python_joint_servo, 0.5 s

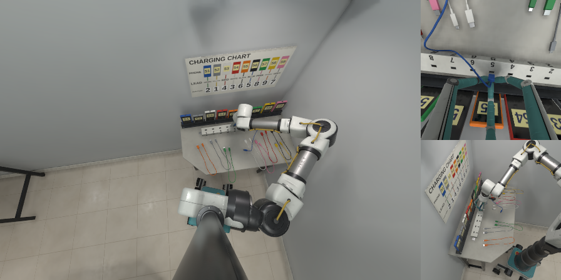R joints 98 31 -124 111 69 -53 3, 589 -63 71, 25 8 -97, 5 99 10, 8, tips 0 -13 199, 9 10 199, -4 2 197. Torso joints 450. Base. Camera 36 4 1099, 35 7 -93, 20 -98 0
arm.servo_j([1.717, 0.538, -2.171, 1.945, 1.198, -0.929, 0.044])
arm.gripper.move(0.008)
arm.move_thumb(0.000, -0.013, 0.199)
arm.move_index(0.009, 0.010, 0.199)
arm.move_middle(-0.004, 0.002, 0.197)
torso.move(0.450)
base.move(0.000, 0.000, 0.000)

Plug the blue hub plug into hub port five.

arm.servo_j([1.709, 0.536, -2.174, 1.938, 1.191, -0.923, 0.037])
arm.gripper.move(0.000)
arm.move_thumb(0.000, -0.008, 0.198)
arm.move_index(0.004, 0.002, 0.197)
arm.move_middle(-0.003, 0.002, 0.197)
